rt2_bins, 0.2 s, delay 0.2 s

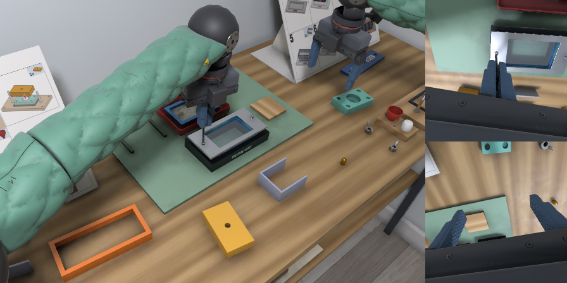R 718 -490 138, 0 0 -100, -100 -1 0, 100. L 770 -150 122, 5 -1 -100, -15 -99 0, 4. Base. Camera 302 246 667, 53 -48 -70, -63 -78 6

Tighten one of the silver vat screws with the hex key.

0 128 128 128 128 128 128 22 128 128 129 128 128 214 255 128 128 128
